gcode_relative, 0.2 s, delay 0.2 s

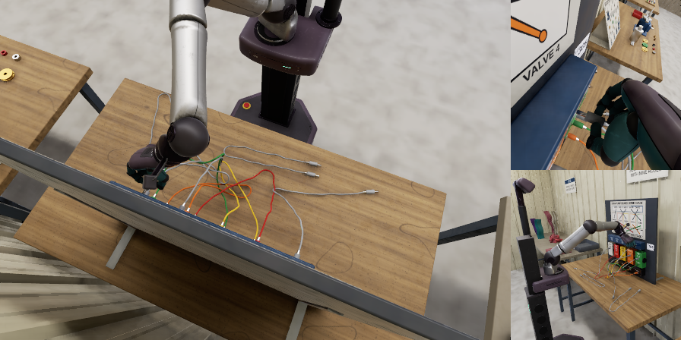R 719 -78 296, 31 1 -95, 2 -100 -1, 1, tips 16 35 105, 19 58 108, 7 45 63, -10 43 56, -22 41 51. Base. Camera 837 254 998, -34 -14 -93, -39 92 0

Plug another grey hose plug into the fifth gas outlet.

G91 G1 X0.0 Y0.0 Z0.0 A0.0 B0.0 C0.0 S0.0
